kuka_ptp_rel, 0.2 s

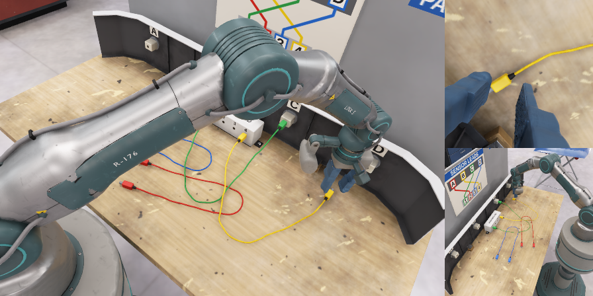R joints 28 61 67 1 53 -66, 647 -326 885, 0 1 -100, -61 79 1, 33. Torso joints 243. Base. Camera 27 -359 1594, 57 35 -75, 60 -80 9

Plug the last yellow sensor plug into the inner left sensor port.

PTP_REL {A1 0.50, A2 2.09, A3 -2.04, A4 -0.10, A5 -0.30, A6 -1.71}
